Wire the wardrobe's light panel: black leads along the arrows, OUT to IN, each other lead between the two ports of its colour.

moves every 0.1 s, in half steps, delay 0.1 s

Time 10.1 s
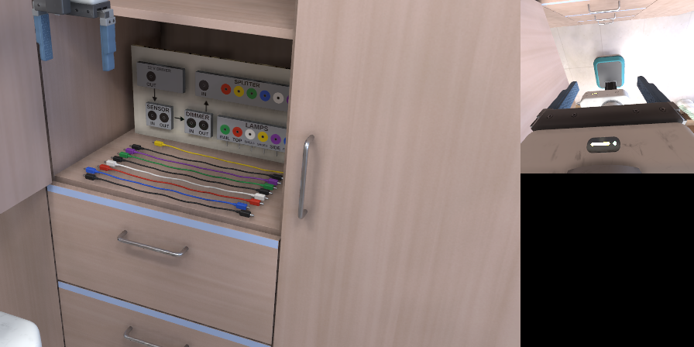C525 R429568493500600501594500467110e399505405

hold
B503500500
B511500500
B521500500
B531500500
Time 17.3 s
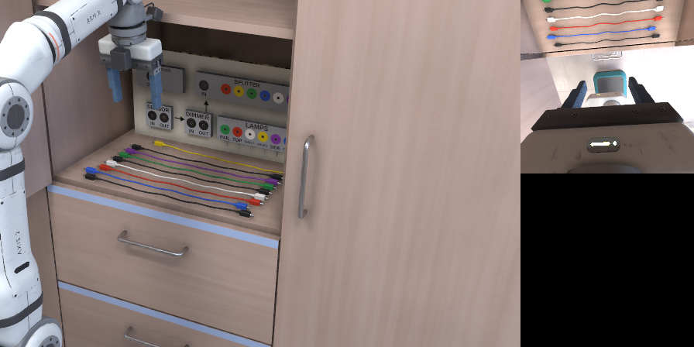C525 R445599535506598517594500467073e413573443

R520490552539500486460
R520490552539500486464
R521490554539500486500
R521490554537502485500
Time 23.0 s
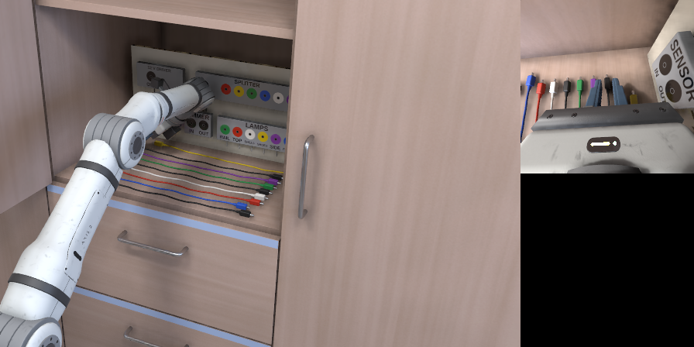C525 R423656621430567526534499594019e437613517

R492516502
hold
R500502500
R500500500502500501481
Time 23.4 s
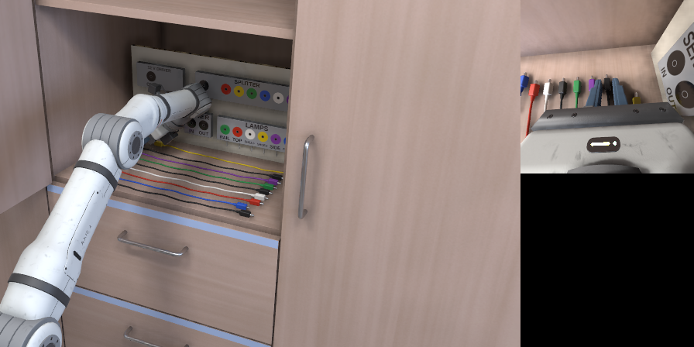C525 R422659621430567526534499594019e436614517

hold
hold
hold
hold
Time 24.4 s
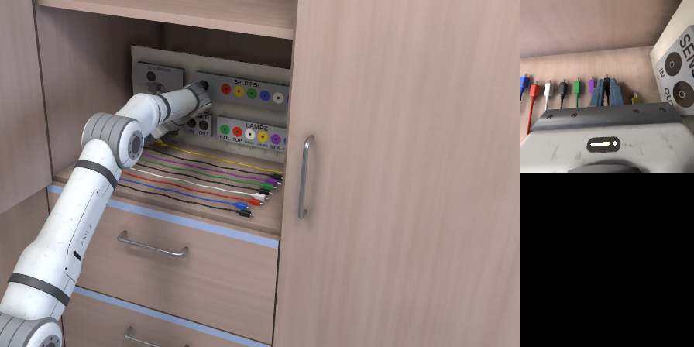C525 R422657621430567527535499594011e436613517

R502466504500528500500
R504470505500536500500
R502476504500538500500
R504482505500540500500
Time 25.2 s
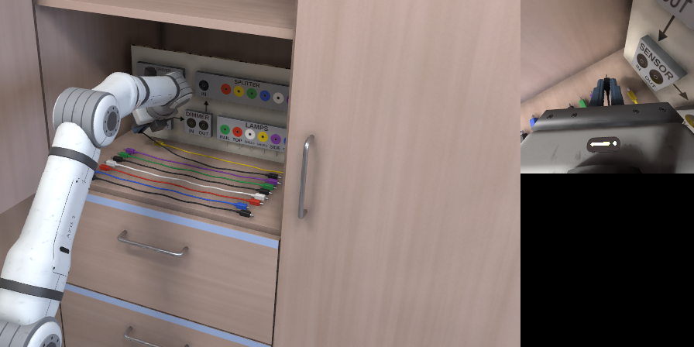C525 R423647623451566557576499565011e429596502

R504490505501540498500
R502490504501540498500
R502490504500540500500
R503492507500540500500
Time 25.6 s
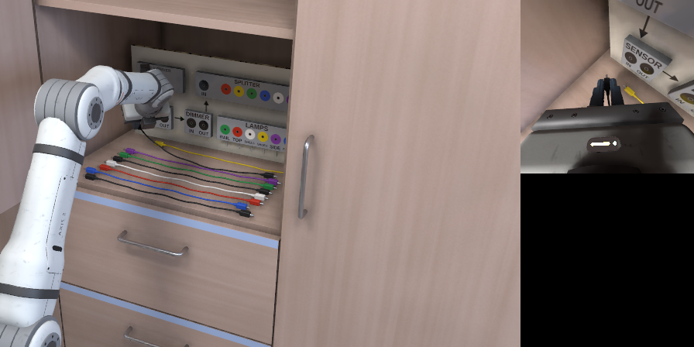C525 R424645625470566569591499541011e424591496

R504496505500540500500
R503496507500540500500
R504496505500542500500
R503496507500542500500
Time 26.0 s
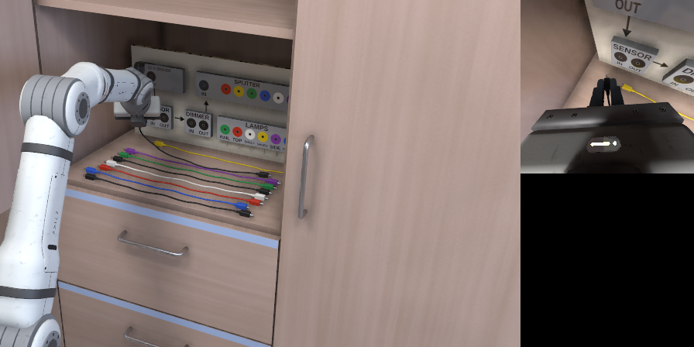C525 R425644626491566574599500512011e419588492

R501494506500540500500
R504496505500540500500
R505498506500540500500
R508496513500536500500
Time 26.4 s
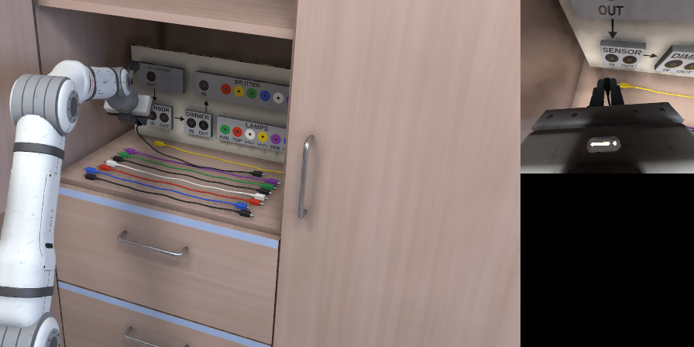C525 R425644627513566574599500483011e415588492

R511496522500528500500
R512500528500518500500
R512502525
R507500515
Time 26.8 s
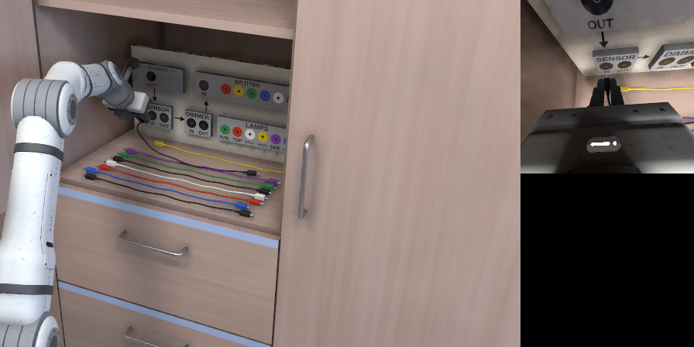C525 R427643632525566570594500466011e412591498

hold
hold
R500498500
hold
R503498507
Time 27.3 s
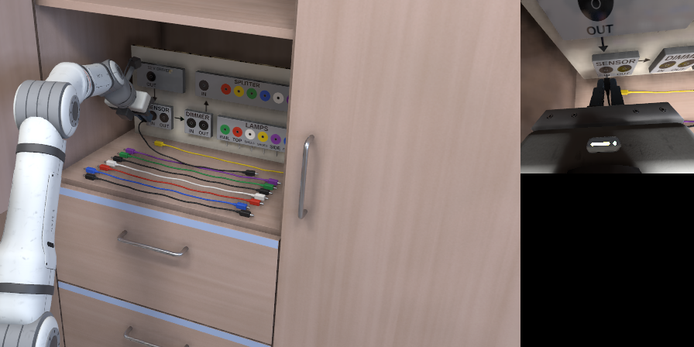C525 R428643633526566570594500466011e412593500

R504498512502500501500
R505500518
R506502516
R507502515
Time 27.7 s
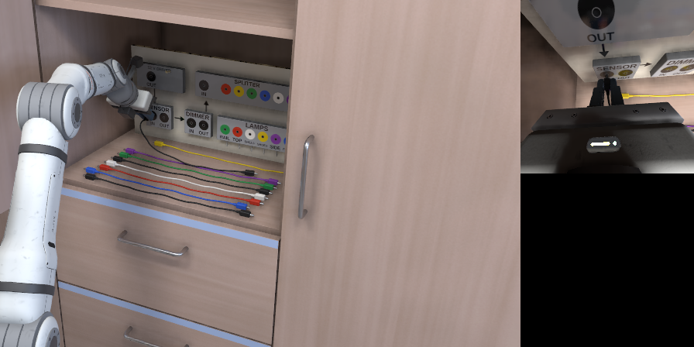C525 R428643636525566571594501466011e413594502

R504500512
R503500509503500499500
hold
hold
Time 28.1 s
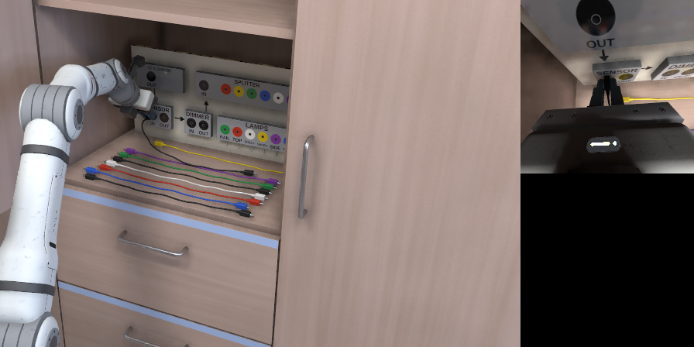C525 R429643637525566571594501466011e413596504

R502502508
R504502512
hold
hold
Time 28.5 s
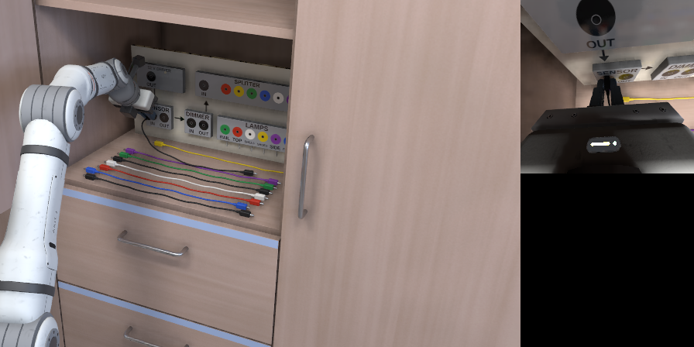C525 R429643637525566571594501466011e413596504

R503500507
R500498500500500500500
hold
hold
R500498500500500500510
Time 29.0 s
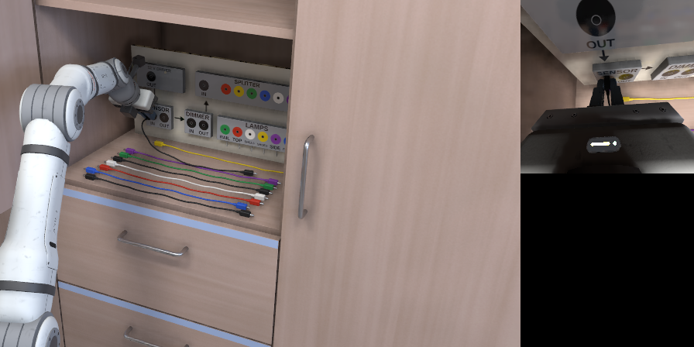C525 R429643637525566571594501466011e413596504

R500498500500500500509
hold
hold
hold
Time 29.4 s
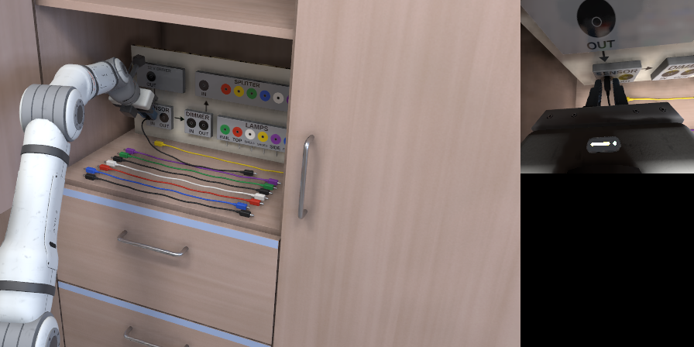C525 R429643638525566570594501466020e413596504

hold
R498496496
R497490493
R496482488
R497478483
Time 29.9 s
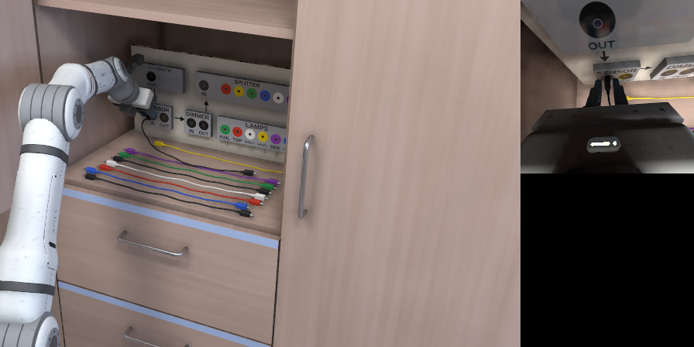C525 R429642637525566571594501466020e413595503

R504476476500506500500
R514478469500514500500
R531486466500522500500
R545494463501530498500
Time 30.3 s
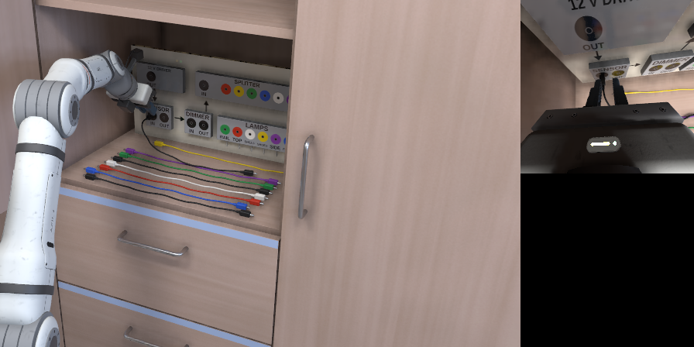C525 R431637631530566569592501460020e413592499

R557504464500536500500
R561508462500540500500
R563510461500540500500
R563510461500540500500
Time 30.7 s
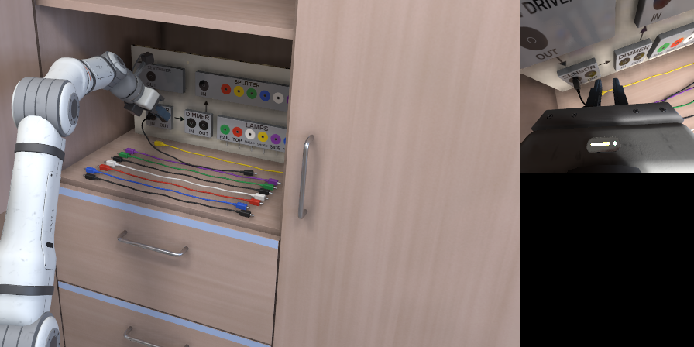C525 R443638623547566559578501437020e413590497

R563512461500540500500
R563514461498540499500
R563514461498542499500
R562516463500542500500
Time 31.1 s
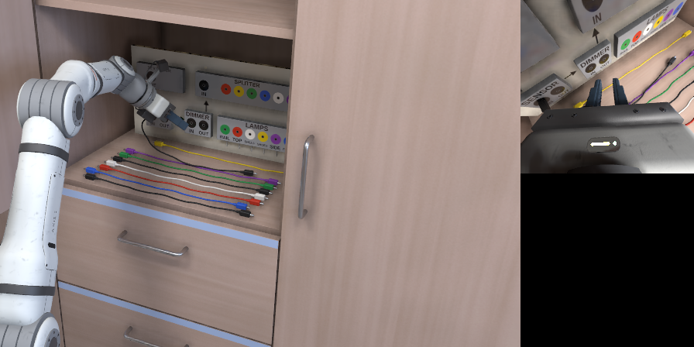C525 R456641615562566543556501417020e415591498

R561516464500540500500
R562516463500540500500
R563516461500540500500
R562518463498540499500
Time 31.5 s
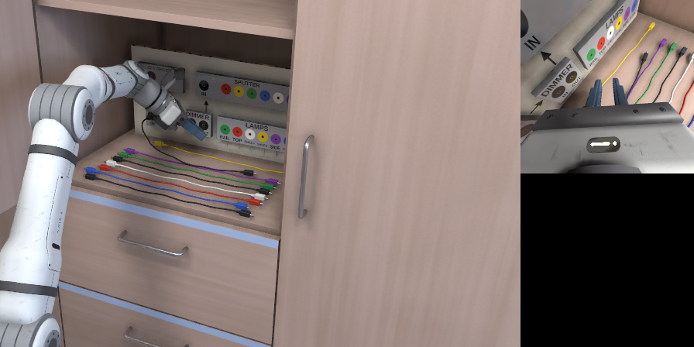C525 R470644608571567523529502404020e418595502

R562518463498540499500
R562518463500540500500
R563516461500540500500
R561516462500540500500
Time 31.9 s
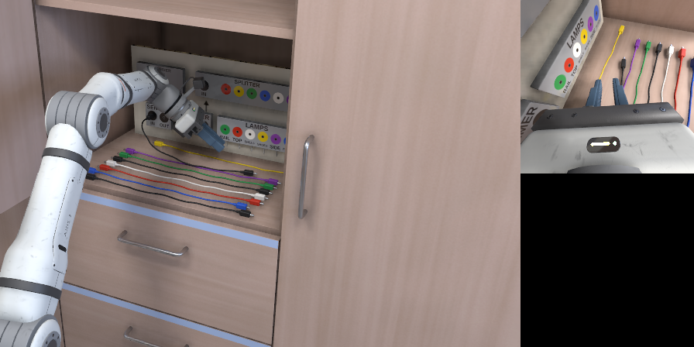C525 R483648600574567501500501400020e423600508

R554516467498536499500
R547512471498530499500
R534508479500522500500
R521506488500514500500
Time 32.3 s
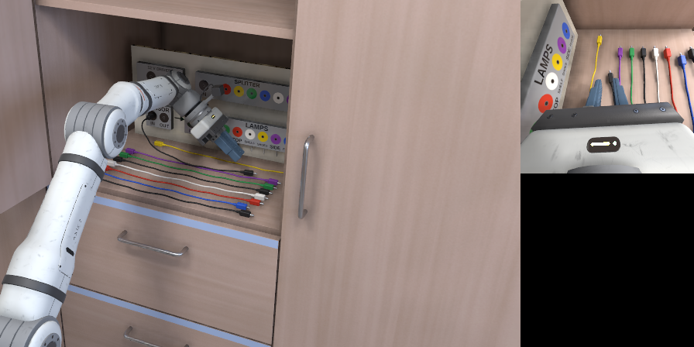C525 R494651594572567482476501403020e429607513

R509502494
hold
hold
hold
R502508497500492500500
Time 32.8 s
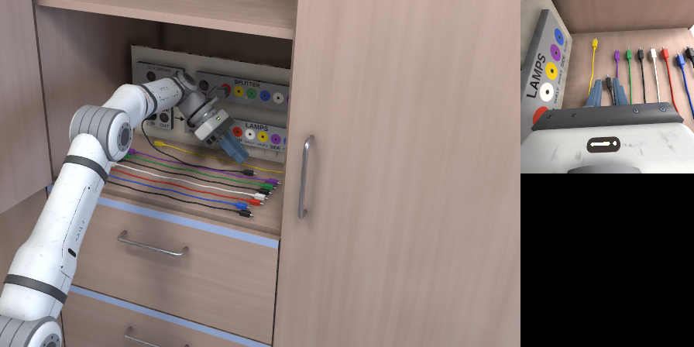C525 R496652592572567480472501404020e431609515

R507516493503482499500
R510522490502480501500
R510526492500486500500
R509528497500492500500
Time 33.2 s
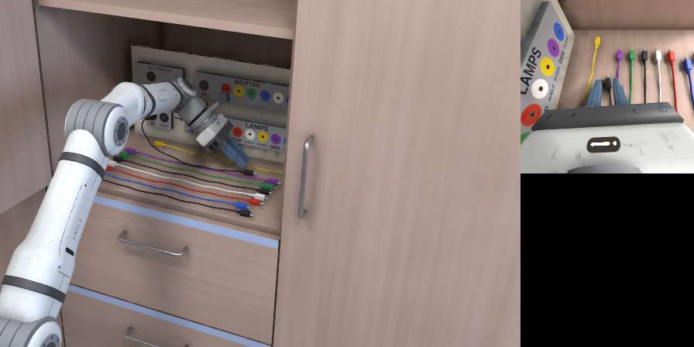C525 R497654592573567486480502402020e431604510

R507520497
R504508498
hold
R500502500500500500480
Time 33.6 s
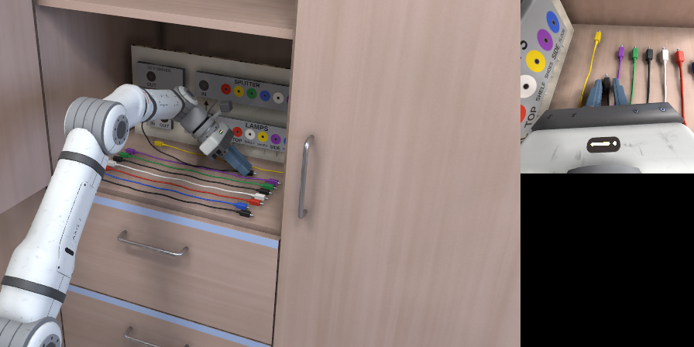C525 R499659591574567490485502401020e431603509

hold
hold
hold
hold
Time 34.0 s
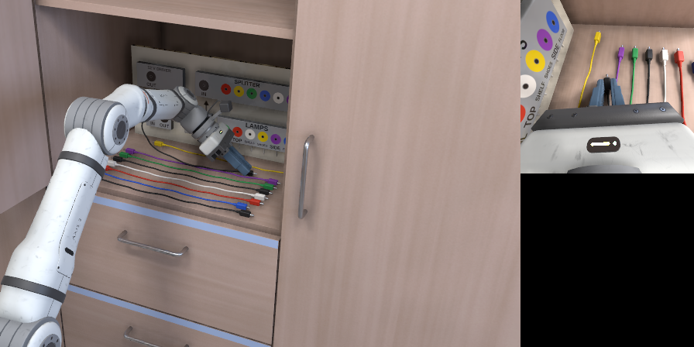C525 R499659591574566490485501401011e431603509

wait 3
R498488503
R493472507500496500500
R476444513500486500500
R456426521500476500500
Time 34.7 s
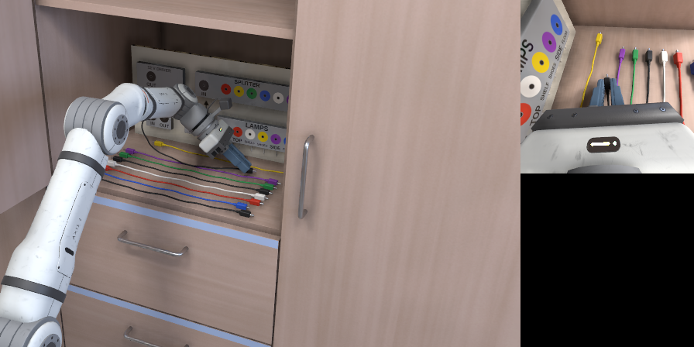C525 R498656592574567490486501401011e431602509

R441418530500468500500
R432422535500464500500
R428428538500462500500
R425436538500460500500
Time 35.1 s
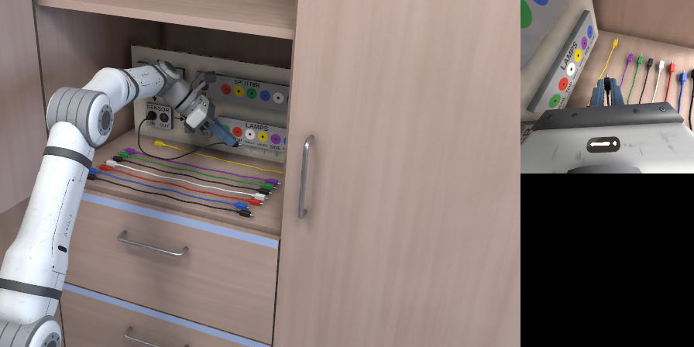C525 R487640597574566506507501400011e425596503

R425444538502460501500
R428450538502460501500
R428456538500460500500
R427462539500458500500
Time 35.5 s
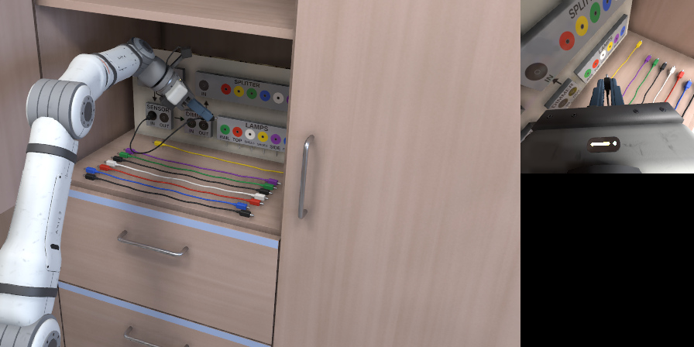C525 R471628605569566528536502407011e419591497

R427468539500458500500
R428472538500460500500
R427476539502460501500
R425480538502460501500
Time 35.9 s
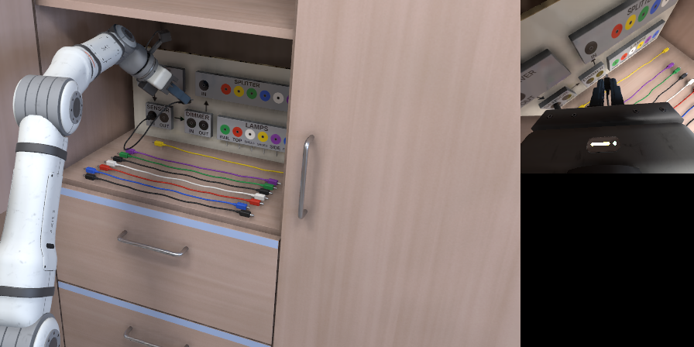C525 R455621613559566547562501421011e415588493

R425482538500460500500
R427484539500460500500
R427488539502460501500
R431490537502462501500
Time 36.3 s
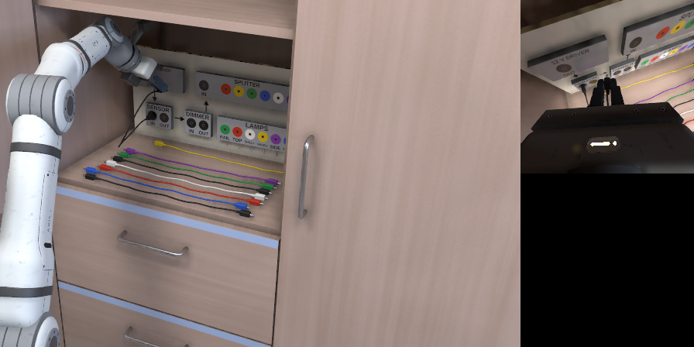C525 R439617621543566562582501443011e413588492

R446492540500468500500
R465494544500474500500
R485498539
R501498527
